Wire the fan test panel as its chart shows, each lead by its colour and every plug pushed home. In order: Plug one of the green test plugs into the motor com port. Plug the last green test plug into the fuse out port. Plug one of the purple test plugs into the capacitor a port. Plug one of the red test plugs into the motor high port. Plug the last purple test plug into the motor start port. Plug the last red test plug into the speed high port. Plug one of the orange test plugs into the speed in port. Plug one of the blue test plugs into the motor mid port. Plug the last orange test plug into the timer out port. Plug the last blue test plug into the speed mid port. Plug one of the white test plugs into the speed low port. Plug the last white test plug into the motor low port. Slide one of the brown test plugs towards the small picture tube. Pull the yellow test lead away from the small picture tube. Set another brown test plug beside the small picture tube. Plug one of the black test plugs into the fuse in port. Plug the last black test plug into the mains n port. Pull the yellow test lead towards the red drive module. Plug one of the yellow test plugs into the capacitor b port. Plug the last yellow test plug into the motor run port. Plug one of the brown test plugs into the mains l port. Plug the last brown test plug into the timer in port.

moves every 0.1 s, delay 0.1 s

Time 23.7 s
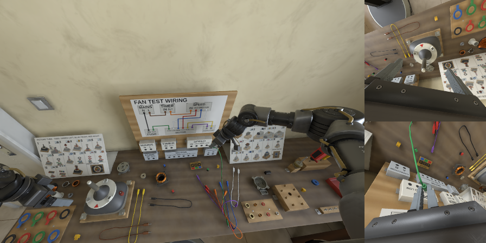C542 R546652367465592516434488426011e617566321 L383632293509598518409500542110e340555235

R534491525504524498500e512494492
R527483522506526499500e509493494
R517477515506525499500
R510474509506523499500
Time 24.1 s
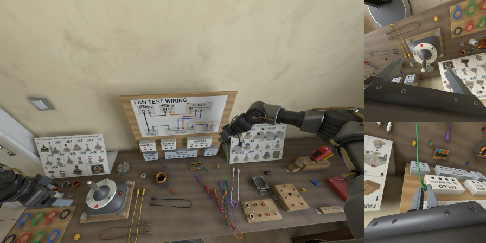C542 R561649377476592530413493452011e621564317 L383632293509598518409500542110e340555235

R505472505506519500500
R503472504506516500500
R502472503505514500500
R502472502505513499500
